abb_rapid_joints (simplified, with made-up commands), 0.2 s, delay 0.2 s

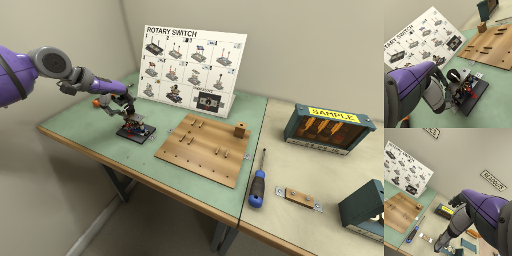R joints 158 28 -64 99 -86 115 -108, 415 -64 424, 0 0 -100, 100 0 0, 96, tips 15 -12 123, 21 106 124, 4 106 125, -13 107 122. L joints 89 93 -62 101 102 -47 -18, 483 430 66, 5 -2 -100, -92 39 -5, 5, tips 18 -32 106, 18 -62 108, 6 -44 74, -10 -40 66. Torso joints 366. Base. Head 25 42. Camera 181 35 394, 67 31 -67, 42 -91 0
T_ROB_R: MoveAbsJ [158.1,28.1,-64.3,98.7,-85.7,115.4,-108.4], v10, fine, tool0;
T_ROB_R: g_MoveTo 96.0;
T_ROB_R: Set_thumb [14.9,-12.0,123.1];
T_ROB_R: Set_index [21.1,105.6,124.2];
T_ROB_R: Set_middle [3.9,106.3,125.3];
T_ROB_R: Set_ring [-12.6,106.7,121.6];
T_ROB_L: MoveAbsJ [88.6,92.6,-61.5,101.5,102.3,-47.2,-18.5], v10, fine, tool0;
T_ROB_L: g_MoveTo 5.4;
T_ROB_L: Set_thumb [17.7,-32.4,105.7];
T_ROB_L: Set_index [17.9,-61.8,107.6];
T_ROB_L: Set_middle [6.1,-43.7,74.2];
T_ROB_L: Set_ring [-9.9,-39.8,66.0];
Set_torso [365.7];
Set_base [0.0,0.0,0.0];
Set_head [25.0,42.0];

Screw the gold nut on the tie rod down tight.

T_ROB_L: MoveAbsJ [86.0,93.6,-59.4,115.3,64.3,-53.0,42.0], v300, fine, tool0;
T_ROB_L: g_MoveTo 6.8;
T_ROB_L: Set_thumb [17.3,-31.8,106.2];
T_ROB_L: Set_index [17.4,-63.0,108.1];
T_ROB_L: Set_middle [6.0,-44.3,74.2];
T_ROB_L: Set_ring [-9.9,-39.7,66.5];
Set_base [0.1,0.2,0.0];
